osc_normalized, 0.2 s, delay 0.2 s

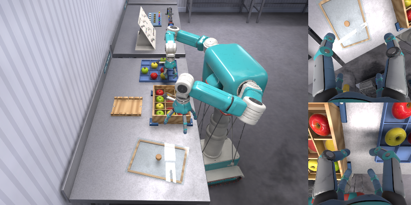R 356 -221 120, -1 2 -100, -84 -54 0, 60, tips 0 -36 123, 37 0 123, 0 37 123, -37 0 123. L 467 386 295, 0 0 -100, 0 -100 0, 126, tips 0 73 123, 73 0 123, 0 -73 123, -73 0 123. Base. Camera 730 1081 1067, -14 -73 -67, -98 20 0

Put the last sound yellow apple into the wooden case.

[0.041, -0.271, -0.060, 0.001, -0.020, 0.000, 0.04, 0.000, 0.000, 0.000, 0.000, 0.000, 0.000, 0.000, 0.000, 0.000, 0.000, 0.000, 0.000, 0.000, 0.000, 0.000, 0.000, 0.000, 0.000, -1.00, 0.000, 0.000, 0.000, 0.000, 0.000, 0.000, 0.000, 0.000, 0.000, 0.000, 0.000, 0.000, 0.000, 0.000, 0.000]
